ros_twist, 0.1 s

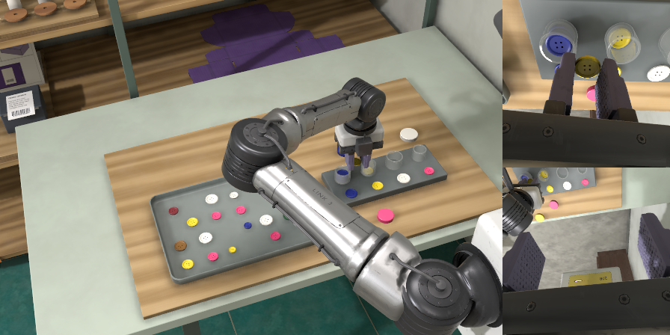R 581 -75 1285, 0 0 -100, 0 -100 0, 94. L 521 114 915, 0 0 -100, -16 -99 0, 24. Base. Camera -402 622 1949, 68 -19 -71, -32 -95 -5

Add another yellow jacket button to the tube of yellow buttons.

right_twist: {linear: {x: 0.000, y: 0.000, z: 0.000}, angular: {x: 0.00, y: 0.00, z: 0.00}}
right_gripper: {position: 0.094}
left_twist: {linear: {x: 0.015, y: -0.096, z: -0.036}, angular: {x: 0.06, y: 0.03, z: -0.29}}
left_gripper: {position: 0.001}
cmd_vel: {linear: {x: 0.000, y: 0.000}, angular: {z: 0.00}}
